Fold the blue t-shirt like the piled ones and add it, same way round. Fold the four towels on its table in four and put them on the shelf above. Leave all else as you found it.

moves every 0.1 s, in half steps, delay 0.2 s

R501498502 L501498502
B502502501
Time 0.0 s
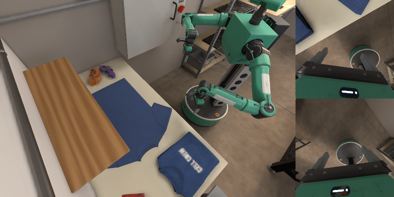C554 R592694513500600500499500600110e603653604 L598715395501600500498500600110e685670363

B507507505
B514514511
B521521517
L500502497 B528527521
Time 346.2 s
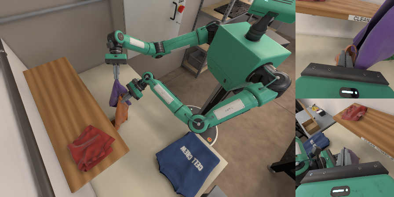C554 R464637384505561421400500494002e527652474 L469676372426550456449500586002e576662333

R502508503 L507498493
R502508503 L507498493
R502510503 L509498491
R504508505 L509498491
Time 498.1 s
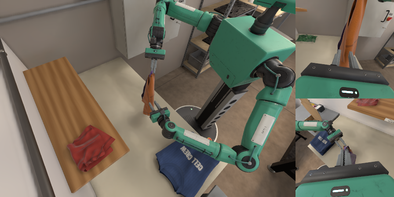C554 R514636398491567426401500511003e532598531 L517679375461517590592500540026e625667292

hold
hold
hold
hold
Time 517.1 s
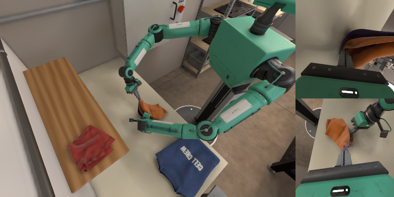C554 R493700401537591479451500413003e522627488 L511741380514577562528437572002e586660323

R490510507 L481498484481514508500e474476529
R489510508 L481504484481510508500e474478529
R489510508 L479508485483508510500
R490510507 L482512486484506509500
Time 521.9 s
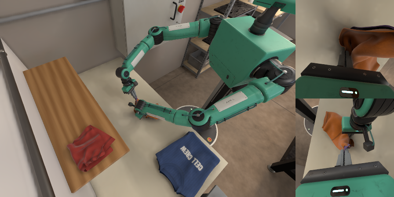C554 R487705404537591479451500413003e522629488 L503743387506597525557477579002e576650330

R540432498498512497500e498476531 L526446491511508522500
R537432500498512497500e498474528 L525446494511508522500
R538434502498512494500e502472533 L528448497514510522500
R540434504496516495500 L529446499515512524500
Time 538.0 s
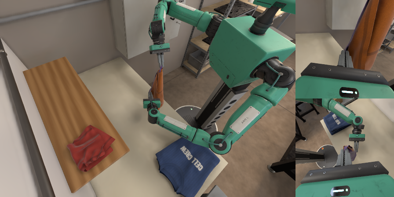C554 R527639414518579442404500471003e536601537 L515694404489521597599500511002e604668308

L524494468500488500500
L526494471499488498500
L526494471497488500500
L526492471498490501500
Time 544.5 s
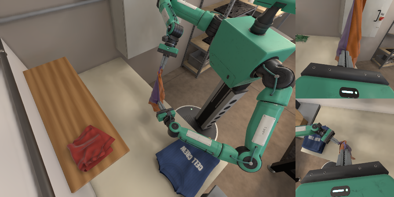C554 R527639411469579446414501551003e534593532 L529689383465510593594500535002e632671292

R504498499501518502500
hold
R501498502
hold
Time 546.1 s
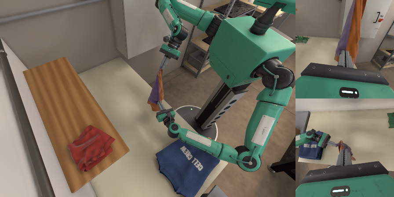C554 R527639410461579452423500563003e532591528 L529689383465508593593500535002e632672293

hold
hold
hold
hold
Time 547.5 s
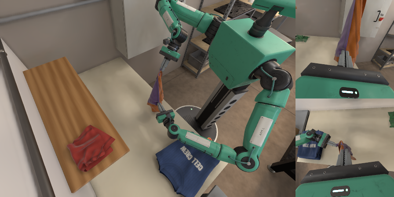C554 R527644410461579452423500563003e532595528 L529694383465508593593500535002e632677293

R501538502e501544502 L503538500e497542500
R503532500e501540502 L503532500e496540498
R503516500 L501518502e496526498
Le496508501
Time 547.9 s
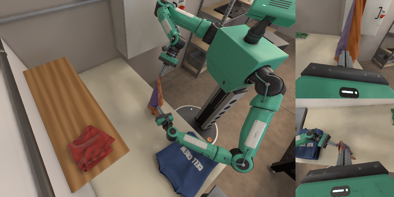C554 R527655410461579452423500563003e532607528 L529705383465508593593500535002e632688293

hold
hold
L503500500
hold
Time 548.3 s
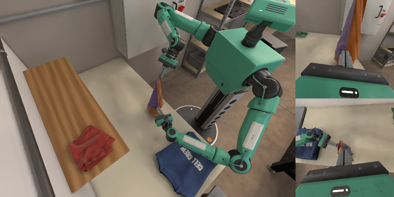C554 R527656410461579452423500563003e532608527 L529707383465508593593500535002e632689293

hold
R493510500500496500500 L499510498497500492500
R482528498500488500500 L495524496492500479500
R473540497500484500500 L490534497486500471500
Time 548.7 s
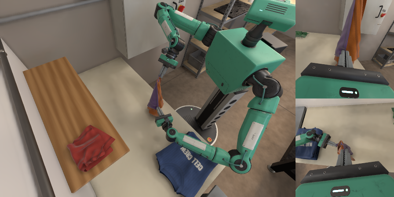C554 R527656410461579452422500563003e532609528 L529707383465508593594500535002e632689293

R473540497502484499500 L490538497485500469500
R473540497502484499500 L492536496485498469500e459460485
R472540495502482499500 L492534496485498469500
R470540497502482499500 L492534496485500469500
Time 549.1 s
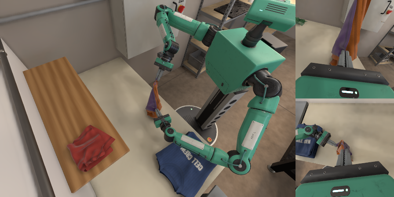C554 R521665409467580449416500554003e532614530 L527715382468523592592483536002e625682290

R469542498502484499500e497518500 L493534497485500469500
R468542496500484500500e496512495 L493534497486500471500
R468544493502484499500e493516490 L492532499485500472500
R466544495503484500500e492520489 L492534499486500471500
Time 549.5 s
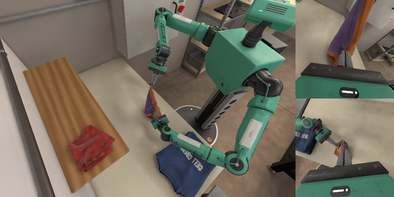C554 R514674408475581446410500543003e532618530 L525722381475540588586467540002e616675289

R464544494503484500500e490520483 L493532497486500471500
R464546494502486499500e490522483 L494532499487500472500
R464546494502486499500e490522483 L494532499486500473500
R462544495503486500500 L493530500486500473500
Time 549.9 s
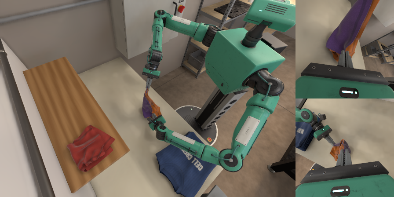C554 R506684407482582445405500531003e530622527 L523730381485552584577453543002e607670292

R461542494501486502500 L490528500486500473500
R461542494503486500500 L490526500486498471500
R459540495503484500500 L490522500486498471500
R458538493503484500500 L487520499486500471500
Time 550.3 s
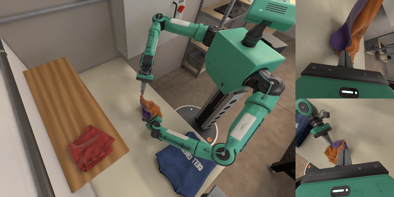C554 R497694406488583445402500521003e528627522 L521737380496562578566443548002e598667298

R459540495503486500500 L484518499486500471500
R459538495503484500500 L483514500485500469500
R461536494503484500500 L483510500485500469500
R465536493503486500500 L486506501486500471500e448488565
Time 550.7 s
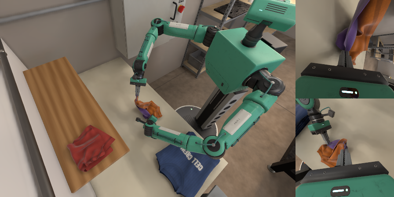C554 R488703404495584446400501509003e526634516 L517741380511569572552434555002e588665307

R466536495501488502500 L486500501486500471500
R469534495501488502500e493528463 L487498499486500471500
R475534496500488500500e494524465 L488498501486500471500
R483522497498492501500e496522474 L491496501489500478500
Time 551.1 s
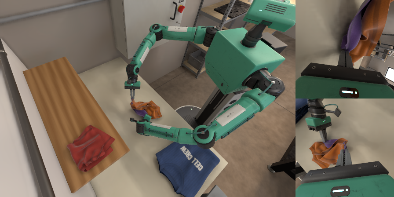C554 R480711403501585447400501499003e524640509 L513742380527571565536430562002e578662320

hold
hold
R503496498501500502500
R503498498
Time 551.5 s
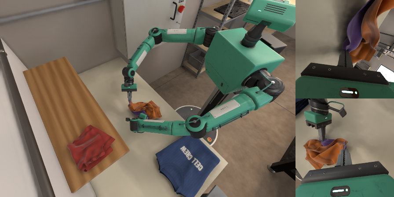C554 R476716403504584446400500494003e524642507 L511742380536571560527430566002e574662328

hold
hold
hold
hold
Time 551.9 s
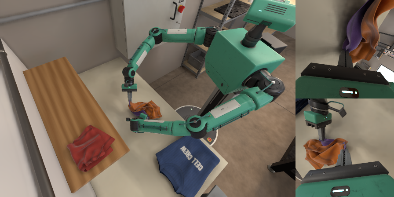C554 R476716402503584447400500494003e524642507 L511742380536571560527430566002e574662328

hold
L503488500487500507500
L501478502477498512500
L501472502473498514500
L501474502475500513500
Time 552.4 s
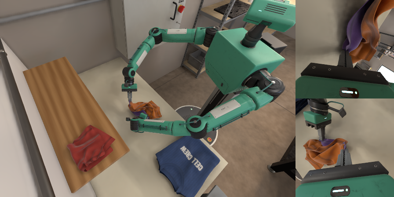C554 R476716402503584446400500494003e524642507 L511741380534576556529435570002e574658324

L500476503475500513500
L498476504473500514500
L501476504473500514500e485448503
L501476504475500513500e486448508
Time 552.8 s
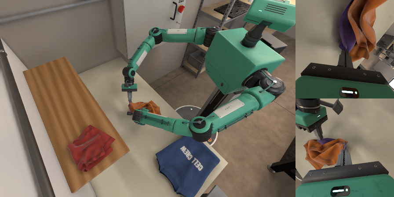C554 R476715402503584446400500494003e524642507 L511736381525588541534453581002e573648320

L503476508476500515500e487452509
L504476509476500515500e486452515
L505476511478498514500
L508478514478498514500
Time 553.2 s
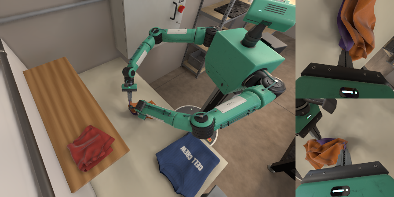C554 R476715402503584446400500494003e524642507 L511732382515596523538472588002e570636321

L511480515478500514500
L511480515479500515500
L511482515478500514500
L509484516476500515500
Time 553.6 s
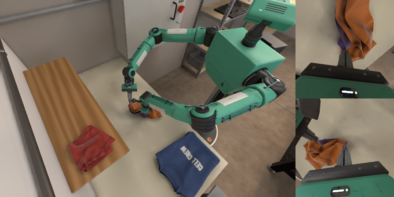C554 R476716402503584446400500494003e524642506 L512727385505600507539491591002e568626325

L509486516473500514500
L512486516472498513500
L513488518474498512500
L513488518474500512500
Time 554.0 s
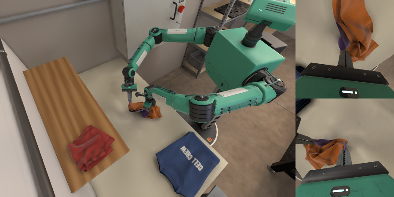C554 R476716402503584446400500494003e524642506 L513724389495599489539512591002e564618335

L514490517474500512500e487504551
L512492516475500510500e491518539
L510496510485500506500e493520525
Le497510510
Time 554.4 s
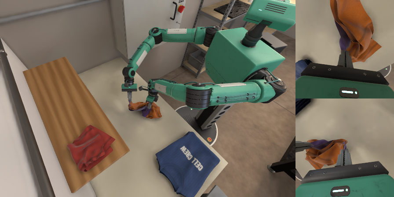C554 R476716403503584446400500494003e524642507 L516723393487595470537533587002e562617345

L503498498498500501500
hold
hold
L506498505
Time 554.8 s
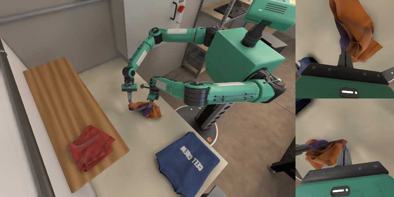C554 R476716402503584446400500494003e524642506 L516722394485593465536538585002e562617346

L513498511
L515498514
L514498512
L514500512
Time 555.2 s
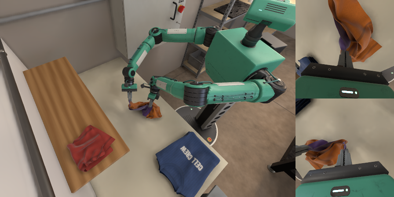C554 R476716403503584446400500494003e524642506 L517722395485592465536538585002e562617347

L512502513500500500510
L512502516500500500506
L512502516500500500525e498522504
L511502515
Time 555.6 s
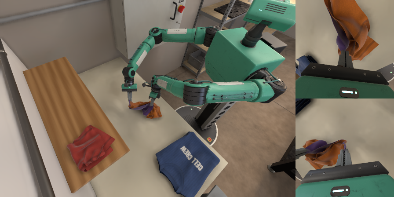C554 R476715403503584446400500494003e524642506 L520723398485592465536538585012e561618349

L508502511
L506500508
hold
hold
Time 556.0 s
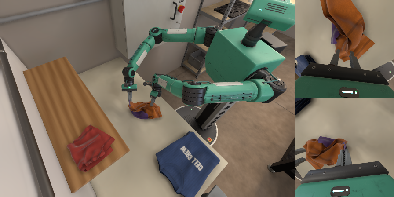C554 R476716402503584446400500494003e524642506 L521723402485592465536538585033e561620350

L503498498
L503498498501500502497
L501498502501504509500e501508492
L498498504498508518500e502516489
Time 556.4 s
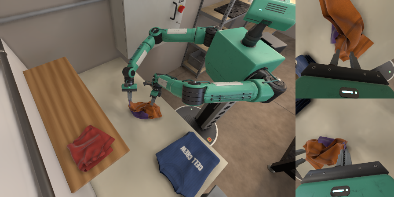C554 R476716402503584446400500494003e524642506 L521723402485593465536538585031e561620350

L496500505497508527500
L495500506497508530496e498514501
L496500505497510530500e498516501
L497504502497510530500e499522496
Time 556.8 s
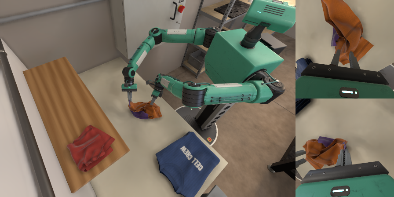C554 R476715403503584446400500494003e524642507 L520724403468588465534545582026e561622349

Re499512496 L496508498496508525500e501528494
Re499508496 L494506495497506520497e501528492
L491508491499504513500
L491514491
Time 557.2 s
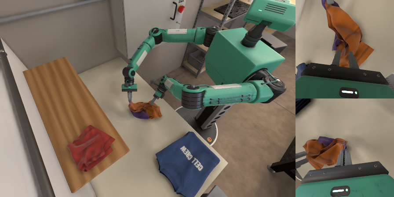C554 R476715402503584446400500494003e524642506 L518725403450579465530553579023e561627348

L490516490
L490514490
L493510490
hold
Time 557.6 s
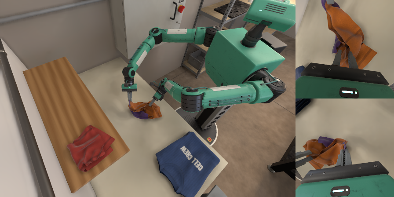C554 R476715403503584446400500494003e524643507 L516729401448578466529554579023e561630347

hold
L503498500
L503498500500500500494
L502498499
hold
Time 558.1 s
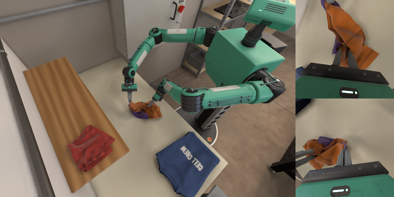C554 R476715403503584446400500494003e524643507 L515729401448578466529554579022e561630347

L502500499
L502500499500500500494
hold
hold
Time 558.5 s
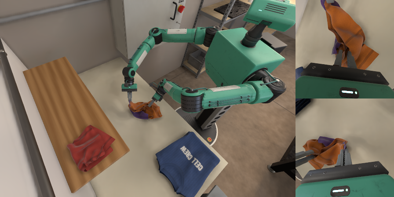C554 R476716403503584446400500494003e524643507 L515729401448578466529554579011e561630347

L502498499500500500496
hold
L502500499501500502504
hold
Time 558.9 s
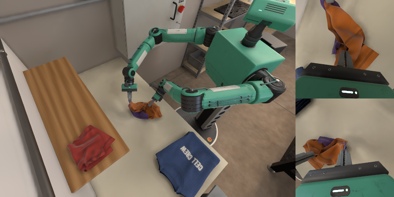C554 R476715403503584446400500494003e524643507 L515729401449579466530554579003e561630347

hold
L503498498500500500495
hold
L500498497
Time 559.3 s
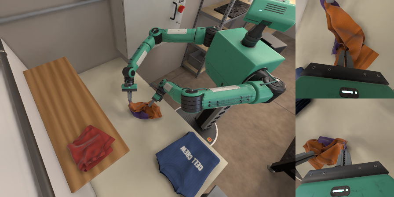C554 R476715403503584446400500494003e524643507 L515730401448578466529554579002e561631347

hold
hold
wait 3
R502496506500486503500 L503496498503500498500
R503494510500474507500 L505494496505502494500
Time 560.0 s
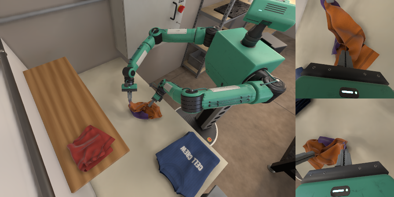C554 R476716403503584446400500494003e524643507 L515730400448578466529554579002e561631347

R503494510500470510500 L504492495507504493500
R503492508500470510500 L504488492508504494500
R503492508499470508500 L506484488508504494500
R503488508499470508500 L507480485507504493500
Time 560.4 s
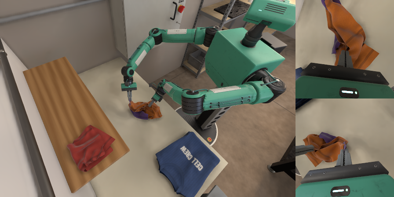C554 R476715405508585447403495476003e525644507 L515729400451582470533549580002e562629342

R503486508500470510500e497500490 L505478484507504493500
R502484503498470511500e495494486 L507476483507502493500
R502484503498470511500 L509474481507502493500
R504484502500470510500 L508472480508504494500
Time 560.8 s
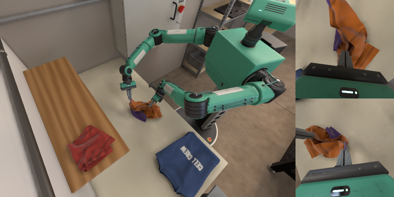C554 R476713406514585449410489458003e524645506 L516725397454585475537544582002e564626337

R503482500500470510500 L508470477508504494500e513476463
R503480500499470508500 L508468474507504493500e514472465
R503478500499470508500 L508466474507504493500
R503478500500470510500 L508464474507502493500
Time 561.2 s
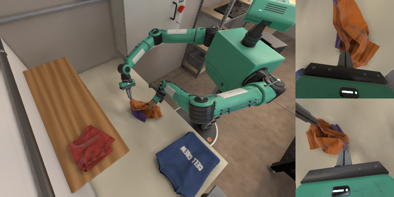C554 R476709407519586452425482437003e524643504 L517719392458589481541537583002e567619327

R502474499500470510500 L507462473508502494500
R503474500500470510500 L511462470507504493500
R503472498500480507500 L507458465507508493500
R504468495501490504500 L506454461506512491500
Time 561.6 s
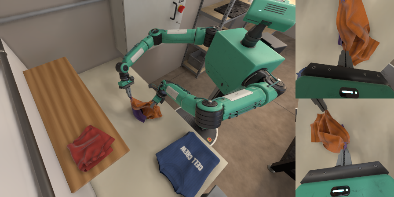C554 R476705407524587456442476422003e523642502 L519712387462592487545530584002e572614318

R507462490503504500500e494476492 L505448452504516492500e535466450
R508456484504516499500 L503442446503518493500e541458451
R509450481503520498500 L499438441501518494500
R509448479503518498500 L498438440501518494500
